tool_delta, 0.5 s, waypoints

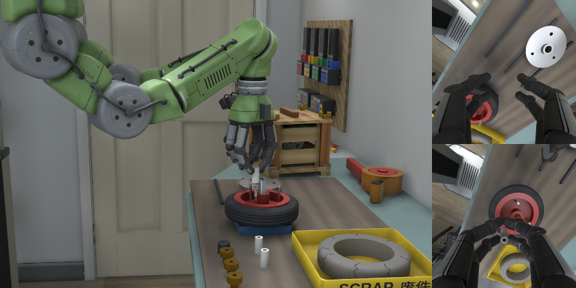R 75 287 1080, 0 100 0, 84 0 55, 0, tips 19 -8 146, 18 5 146, -18 13 146, -18 -13 146. L 83 310 1254, 3 100 -3, 71 0 71, 45, tips 19 30 147, 18 -31 147, -18 -30 146, -18 30 146. Base. Camera 442, 0 22 98, 100 -1 0

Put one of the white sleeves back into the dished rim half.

R558533511500501496500t500502499i500497499m500495499r500506498 L566546511500505490499t500500500i500500500m500500500r500499500 B500500500
